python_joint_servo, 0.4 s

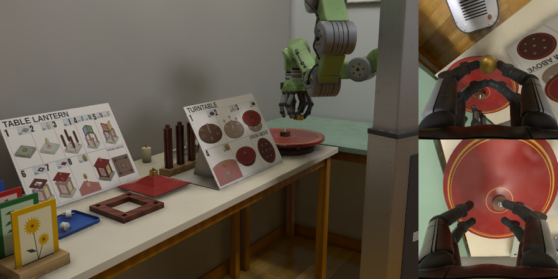R joints -21 -2 48 59 130 134 42, 498 -43 155, 0 -1 -100, -33 95 -1, 50, tips 18 -33 146, 18 33 146, -18 33 146, -18 -33 146. L joints -27 -38 60 92 118 150 39, 339 68 184, 1 -1 -100, 27 96 -1, 25, tips 19 20 146, 18 -21 146, -18 -5 141, -18 6 141. Torso joints 833. Base. Camera -1042 1330 514, 83 -51 -22, -53 -85 -2
right.servo_j([-0.361, -0.028, 0.837, 1.031, 2.264, 2.337, 0.731])
right.gripper.move(0.050)
right.move_thumb(0.018, -0.033, 0.146)
right.move_index(0.018, 0.033, 0.146)
right.move_middle(-0.018, 0.033, 0.146)
right.move_ring(-0.018, -0.033, 0.146)
left.servo_j([-0.465, -0.667, 1.051, 1.608, 2.066, 2.618, 0.680])
left.gripper.move(0.025)
left.move_thumb(0.019, 0.020, 0.146)
left.move_index(0.018, -0.021, 0.146)
left.move_middle(-0.018, -0.005, 0.141)
left.move_ring(-0.018, 0.006, 0.141)
torso.move(0.833)
base.move(0.000, 0.000, 0.000)

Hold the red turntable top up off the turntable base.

right.servo_j([-0.438, 0.050, 0.700, 1.006, 2.370, 2.184, 0.875])
right.move_thumb(0.018, -0.033, 0.147)
left.servo_j([-0.473, -0.752, 1.137, 1.579, 2.093, 2.581, 0.580])
left.gripper.move(0.010)
left.move_thumb(0.019, 0.001, 0.139)
left.move_index(0.018, 0.007, 0.135)
left.move_middle(-0.018, 0.005, 0.135)
left.move_ring(-0.018, -0.005, 0.136)
torso.move(0.834)
